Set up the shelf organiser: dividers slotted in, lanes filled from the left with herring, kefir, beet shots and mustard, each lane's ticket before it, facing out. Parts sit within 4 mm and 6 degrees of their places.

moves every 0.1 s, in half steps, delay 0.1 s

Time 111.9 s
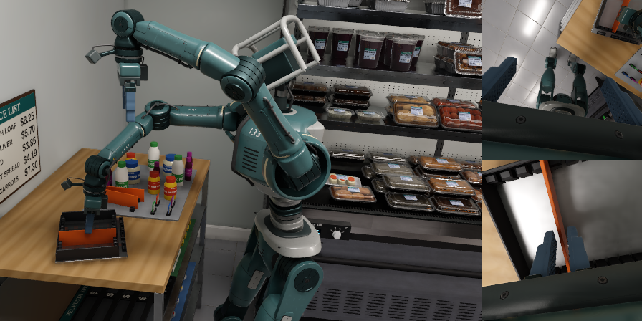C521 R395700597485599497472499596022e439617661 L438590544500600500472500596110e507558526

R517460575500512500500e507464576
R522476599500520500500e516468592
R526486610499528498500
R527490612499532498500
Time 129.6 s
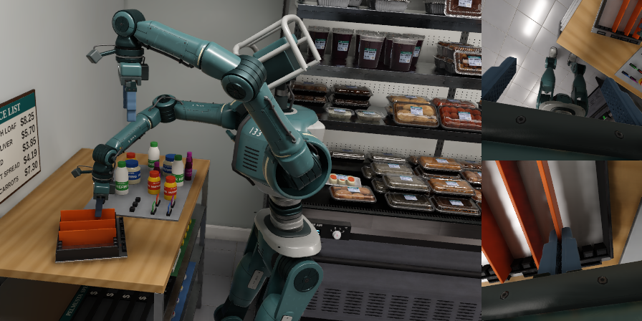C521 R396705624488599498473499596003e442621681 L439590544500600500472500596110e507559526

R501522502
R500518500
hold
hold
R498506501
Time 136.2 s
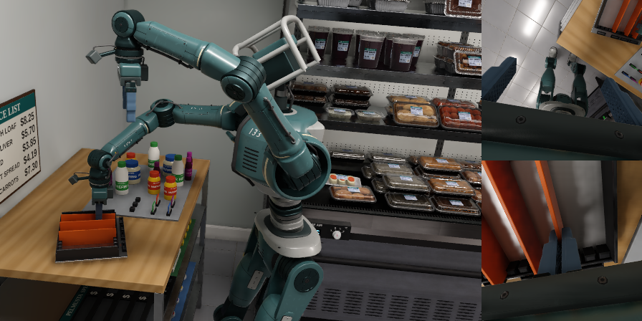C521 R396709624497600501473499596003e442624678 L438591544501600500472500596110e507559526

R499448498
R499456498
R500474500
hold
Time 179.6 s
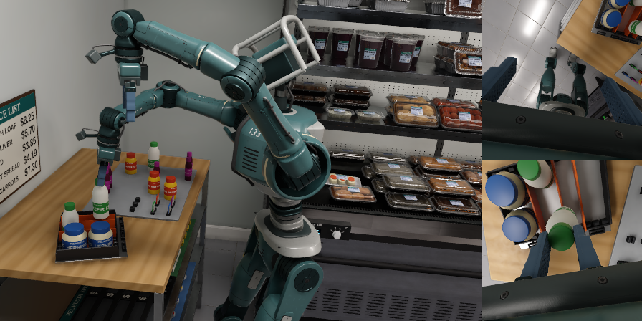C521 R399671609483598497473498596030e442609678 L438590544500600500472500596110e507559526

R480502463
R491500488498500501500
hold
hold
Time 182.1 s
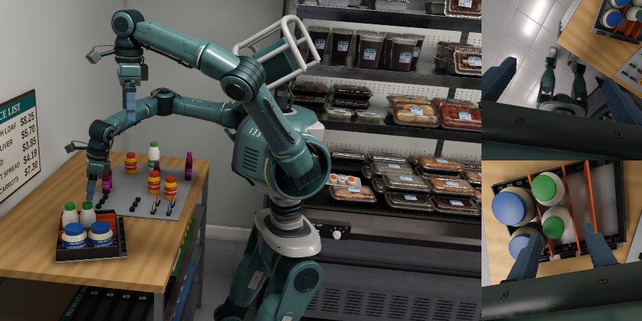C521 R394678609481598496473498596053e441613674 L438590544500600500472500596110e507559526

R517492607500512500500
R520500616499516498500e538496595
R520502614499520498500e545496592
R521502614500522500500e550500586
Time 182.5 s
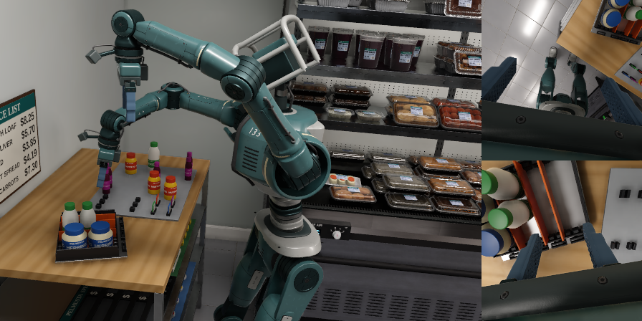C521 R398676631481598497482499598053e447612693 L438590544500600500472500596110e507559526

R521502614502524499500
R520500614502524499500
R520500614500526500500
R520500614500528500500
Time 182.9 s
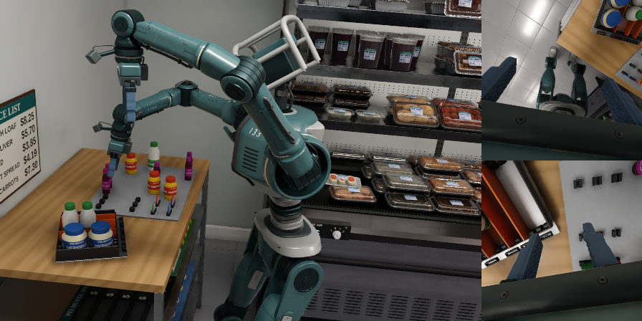C521 R402676654481598501499499600053e458613710 L438590544500600500472500596110e507559526

R521500614502530499500
R519500613502530499500
R519500613500532500500
R520500614500532500500
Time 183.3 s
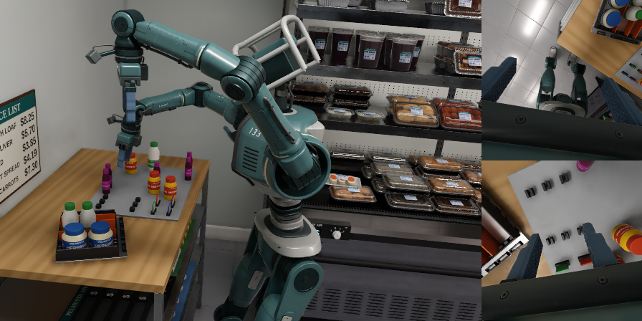C521 R406676678482598505520499598053e472616723 L438590544500600500472500596110e507559526

R520500616500530500500
R521502614501530497500
R521500614501530497500
R519500613500528500500
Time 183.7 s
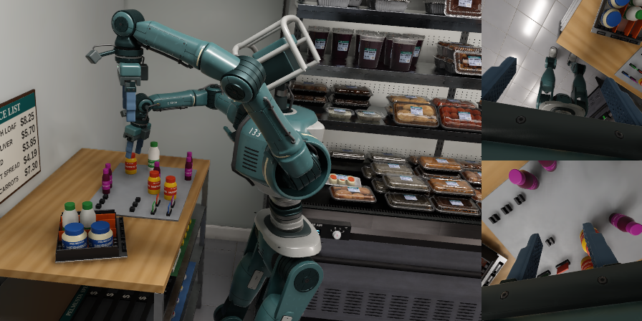C521 R411676702484598509541499591053e485619731 L438590544500600500472500596110e507559526

R520500614500528500500
R520500614500526500500
R520500614502524499500e537512507
R520502614502522499500e532512505
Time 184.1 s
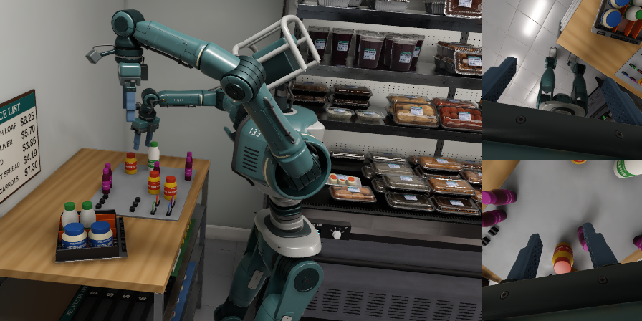C521 R415676726486598512558499581053e495621734 L438590544500600500472500596110e507559526

R521500614502520499500e527512505
R521500612501516502500
R519502608501512502500
R516500594500508500500
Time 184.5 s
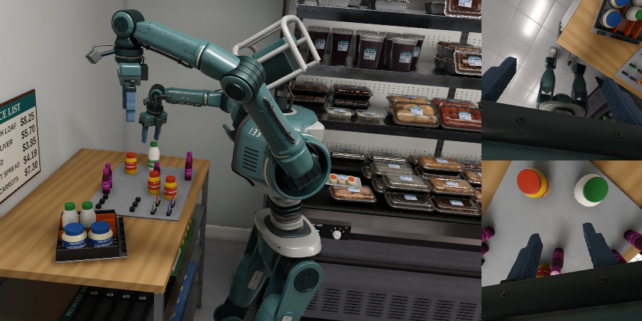C521 R420676752487598514569499572053e502623736 L438590544500600500472500596110e507559526

R511500575
R505500541
R503500514
hold
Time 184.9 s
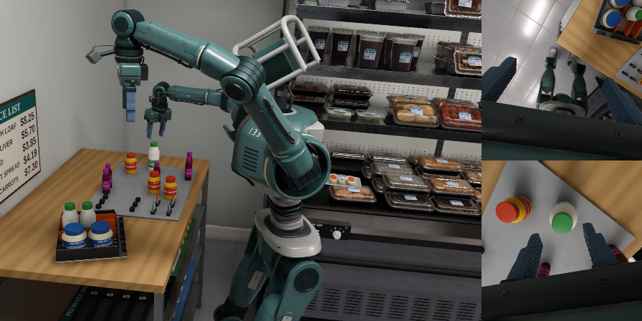C521 R422676762488598514570499571053e501623736 L438590544500600500472500596110e507559526

hold
hold
hold
R493522505
R491542510
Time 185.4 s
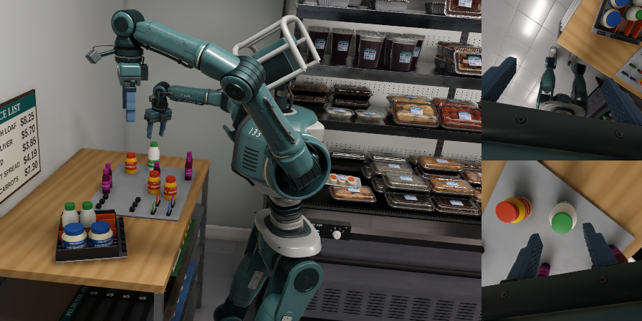C521 R422676762488598514570498571053e501623736 L438590544500600500472500596110e507559526

R493550509
R497544503500500500474
R498528501
R499512498
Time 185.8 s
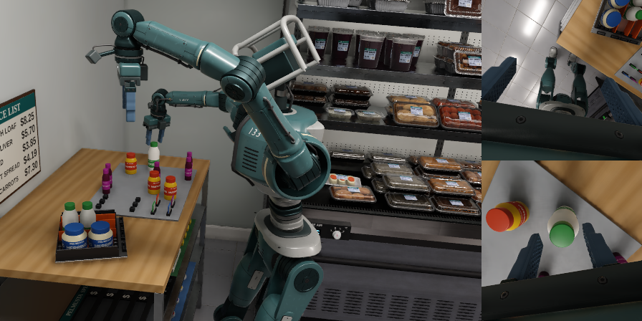C521 R421685763488598514570498571048e499622735 L438590544500600500472500596110e507559526

R500504500
hold
hold
R498484490502500499496
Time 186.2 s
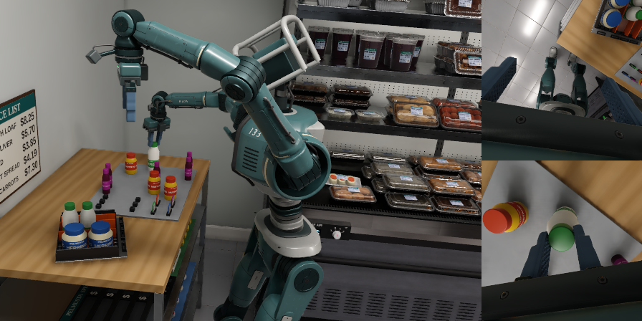C521 R420687763488598514570499571031e499622735 L438590544500600500472500596110e507559526

R495468474
R483462444500498500500
R476470419500494500500
R472480402500490500500
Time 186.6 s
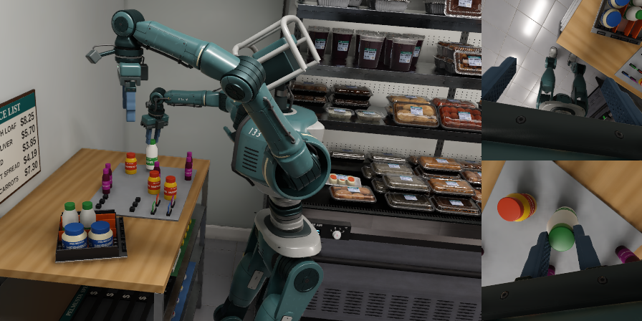C521 R418681755488598515569498572030e499622735 L438590544500600500472500596110e507559526

R473488395500486500500
R476490391498482501500
R476490391498480501500
R479490393500478500500
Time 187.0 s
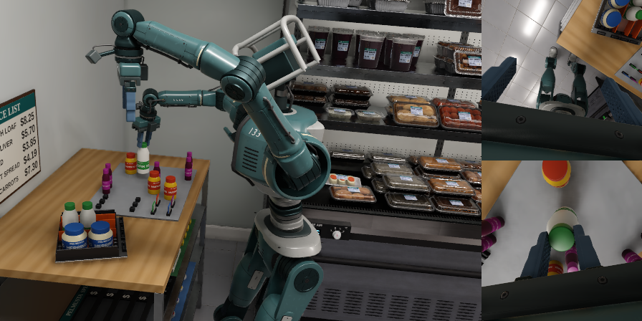C521 R413679734486598513561498579030e496621734 L438590544500600500472500596110e507559526

R480492390500476500500
R483492391500474500500
R484490390498474501500
R486490390497472499500e456484480 Le502500499
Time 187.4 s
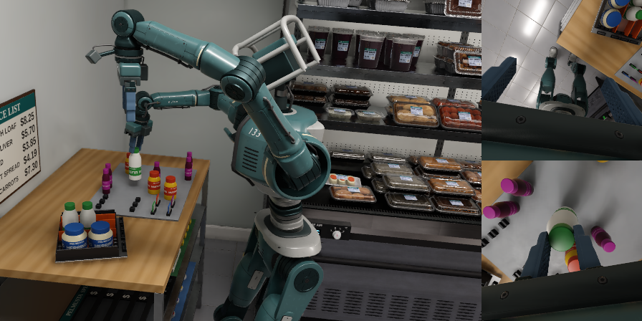C521 R409677711484598511547498588030e489620732 L438590544500600500472500596110e507559526

R486490390499470498500
R487488392500470500500
R493492390500470500500
R493492390500470500500
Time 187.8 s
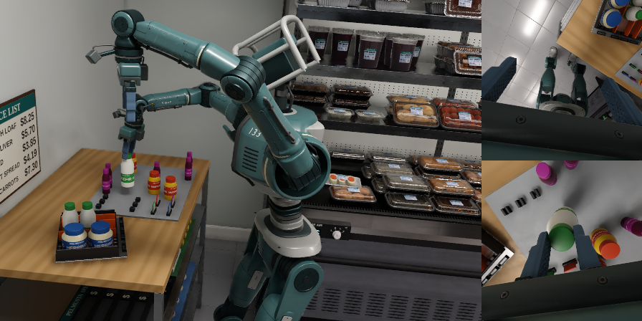C521 R406675689483598507527498596030e479617727 L438590544500600500472500596110e507559526

R495490391500470500500
R497490390500470500500
R497490390498472501500e446480452
R499490389498472501500e446480448
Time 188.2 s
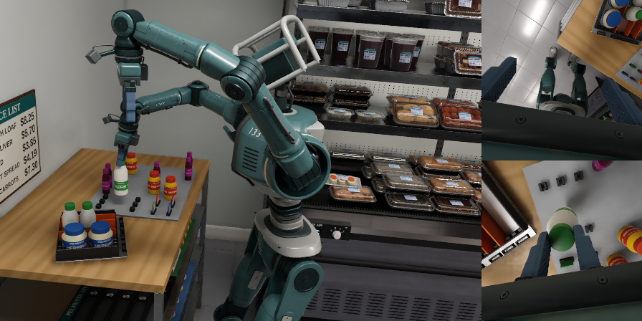C521 R405673666482598503506498600030e468614720 L438590544500600500472500596110e507559526

R501490390498474501500e450482446
R506492391500476500500e450484440
R506490391500478500500
R505492389500478500500
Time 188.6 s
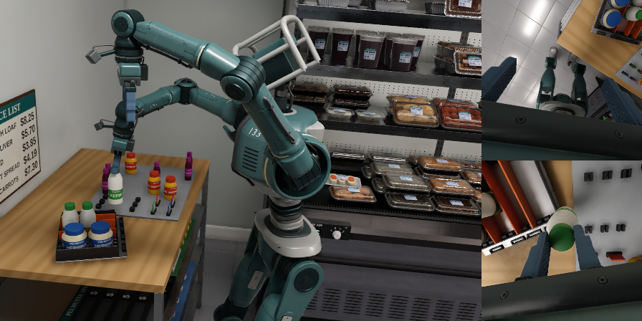C521 R405672643482598499488498599030e457610708 L438590544500600500472500596110e507559526

R507496388500480500500
R510498391500484500500
R512498397498488501500
R512500412
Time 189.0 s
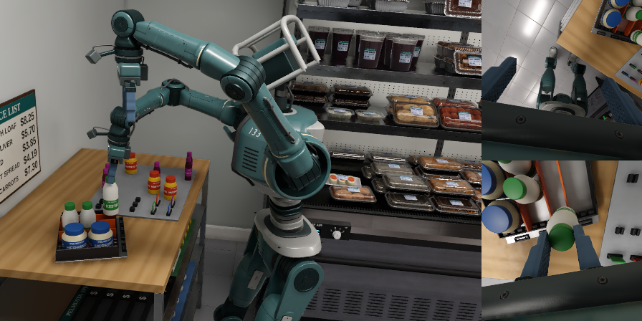C521 R407671620482598497475498597030e447608692 L438590544500600500472500596110e507559526

R508500431
R506500459
R503498486500500500500
hold
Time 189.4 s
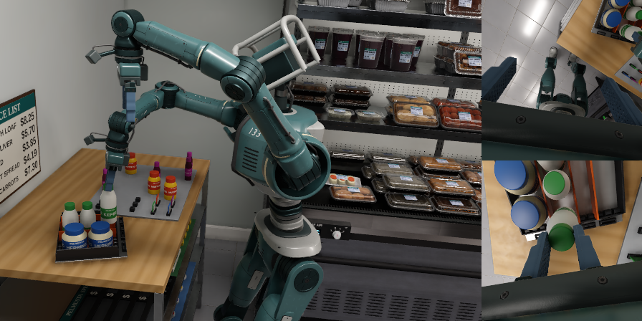C521 R408671608482598496473499596030e443608681 L438590544500600500472500596110e507559526

hold
R489518500e499502496
R480540497497498499500
R480556497
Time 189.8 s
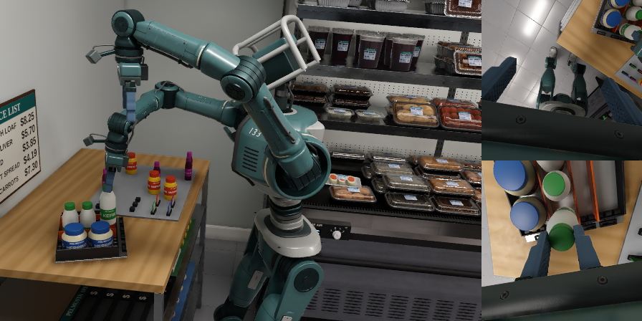C521 R407673608482598496473499596030e443608680 L438590544500600500472500596110e507559526

R487560499
R495550498
R499538498
R500520500
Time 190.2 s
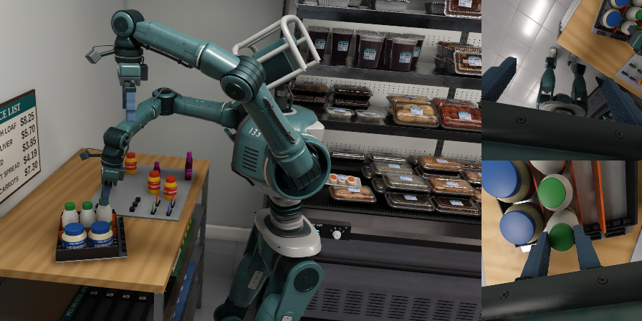C521 R405685607482598495472500596030e442614678 L438590544500600500472500596110e507559526

R501512502500500500510
R500502500500500500508
hold
hold
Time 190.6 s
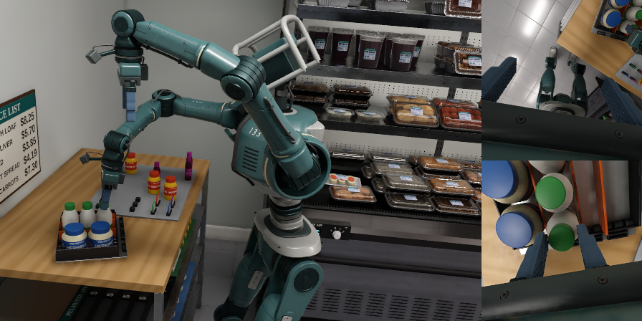C521 R405687607482598495472500596038e442615678 L438590544500600500472500596110e507559526

hold
hold
R500474504
R498450511
R493446528500502500500
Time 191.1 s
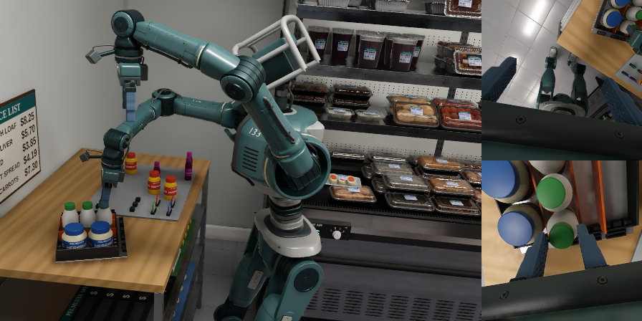C521 R405683608482598495472500596038e442615678 L438590544500600500472500596110e507559526

R490464548500502500505
R485484574500504500500
R480498593500508500500
R477506603500510500500e530502568
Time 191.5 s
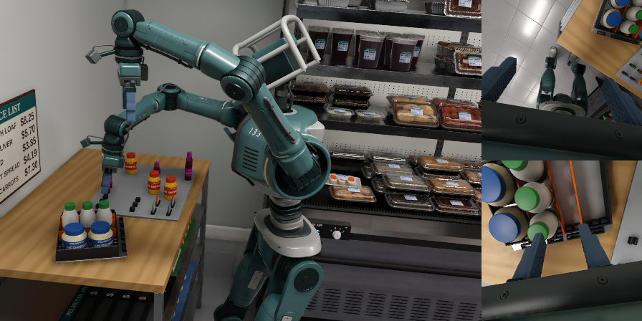C521 R402677619482598495475500597043e445612687 L438590544500600500472500596110e507559526

R477510605500510500500e534502566
R477510605500512500500e533506560
R477510605502514499500e537508559
R477510605502514499500e534510549
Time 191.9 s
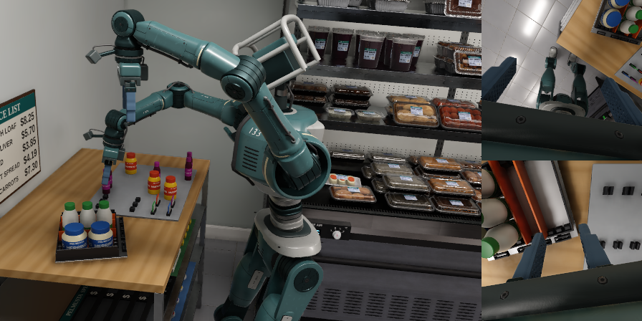C521 R398679641482598497483500598043e451612701 L438590544500600500472500596110e507559526

R477510605502514499500e534508545
R479510604501514502500
R479508602501514502500
R477508603500514500500
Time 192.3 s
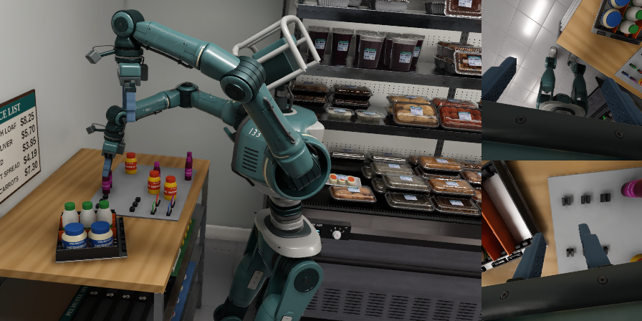C521 R393681663481598499493500600043e459614711 L438590544500600500472500596110e507559526

R477508603502512499500
R479510602502510499500
R479510598501508502500
R482508584501506502500
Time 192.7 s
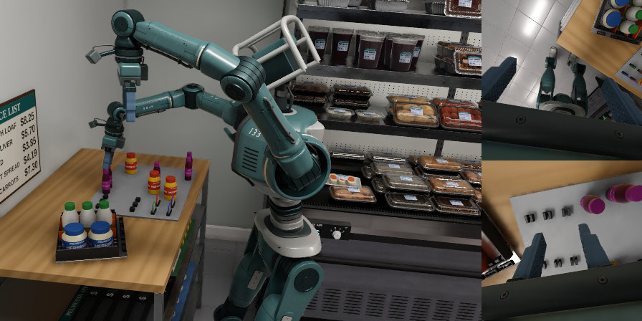C521 R388683687482598501501499600043e466617718 L438590544500600500472500596110e507559526

R486504565
R492502535
R496500512
hold
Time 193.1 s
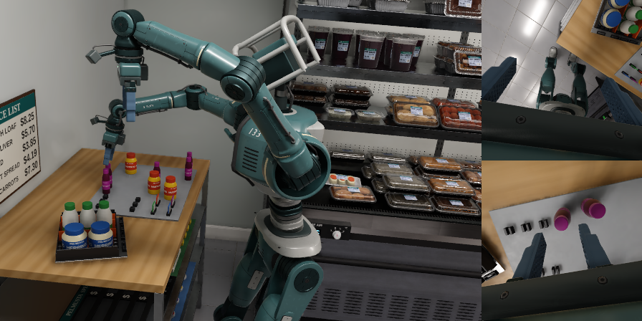C521 R387684695481598502502499600043e467618719 L438590544500600500472500596110e507559526

R500500500
R498504501
R494522500
R489542498e484506487
R489550498e486504486
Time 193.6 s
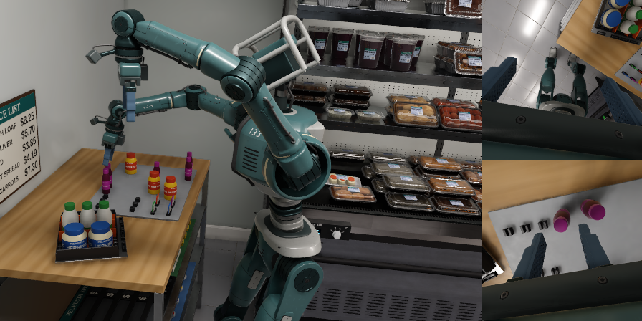C521 R386685695481598502502499600043e466618719 L438590544500600500472500596110e507559526

R495544498500500500474
R500528500
R500512500
hold
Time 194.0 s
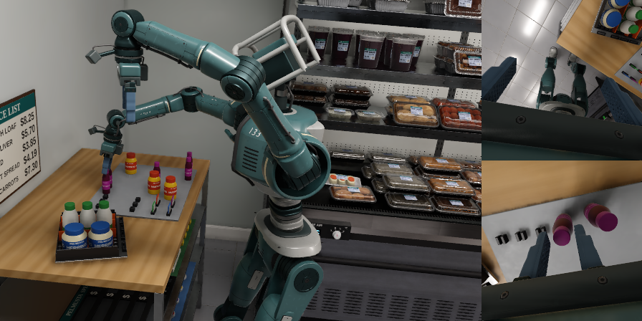C521 R385694695482598502503499600028e464619716 L438590544500600500472500596110e507559526

R500500500
hold
R500500500500500500497
R499498498
R500480487
R497462469
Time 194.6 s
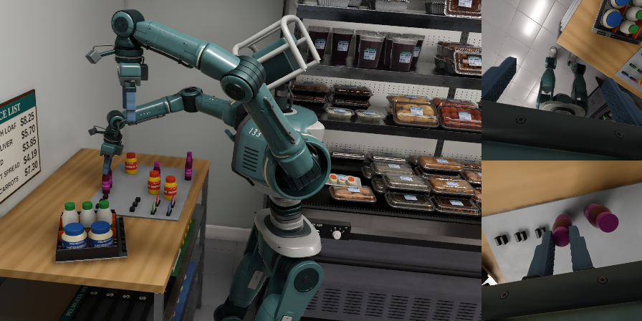C521 R385694695482598502503498600020e464620716 L438590544500600500472500596110e507559526

R494458438500496500500
R493468408500494500500
R493476390500490500500
R491480386500488500500
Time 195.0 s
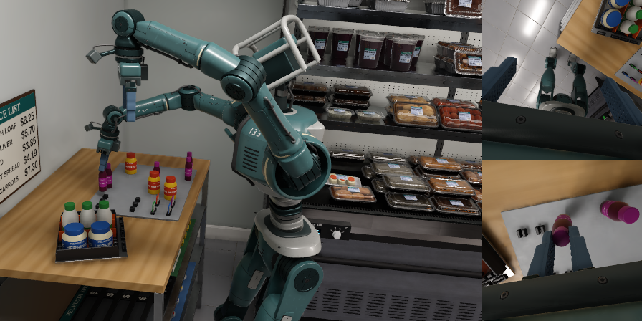C521 R384687684481598502500498600020e461617713 L438590544500600500472500596110e507559526

R490480384500486500500
R490482384500484500500
R490482384498482501500e459486436
R491482386499482498500
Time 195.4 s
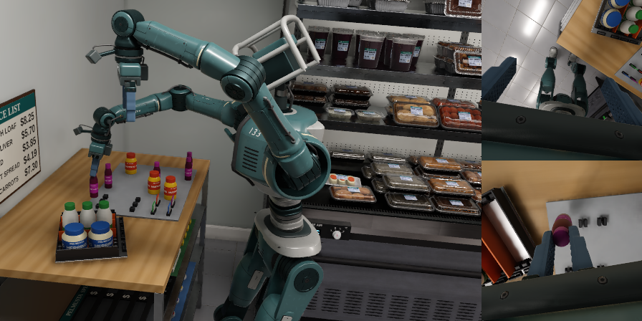C521 R382683660481598500491498600020e452616703 L438590544500600500472500596110e507559526

R490480384500484500500
R492484383500484500500
R491486386498486501500
R491490390498490501500
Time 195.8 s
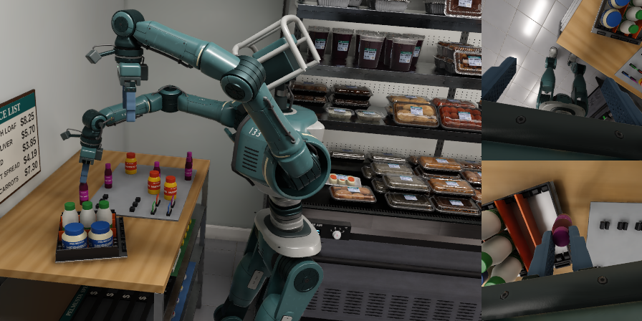C521 R380679635482598498479498598020e445614687 L438590544500600500472500596110e507559526

R493494402500494500500
R495498423500496500500
R496500456
hold
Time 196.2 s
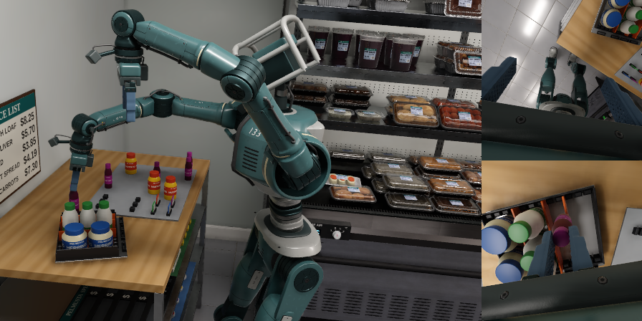C521 R378678615482598496473499596020e440614671 L438590544500600500472500596110e507559526

hold
hold
R490520497
R481542494
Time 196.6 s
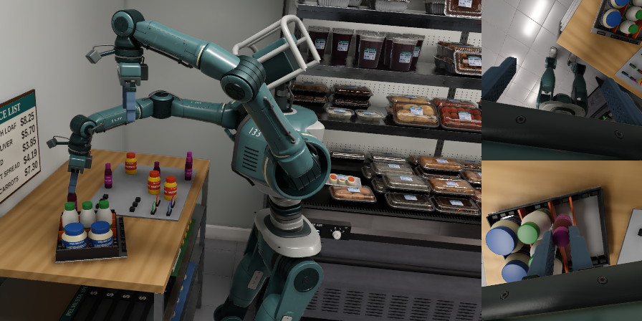C521 R378678614482598496473499596020e440614669 L438590544500600500472500596110e507559526

R482558496
R487560499
R496552500
R499540498
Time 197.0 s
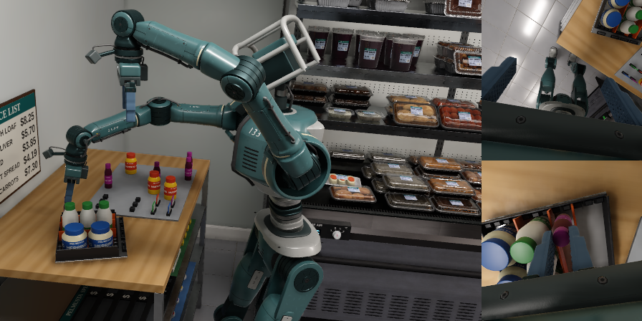C521 R374688613482598496473499596020e439620665 L438590544500600500472500596110e507559526

R500522500
R500510500502500499508
hold
R500502500
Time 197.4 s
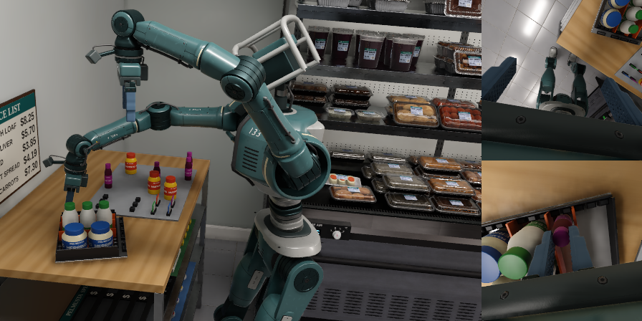C521 R374694613482598496473499596023e439623663 L438590544500600500472500596110e507559526

hold
hold
hold
hold
R500470504
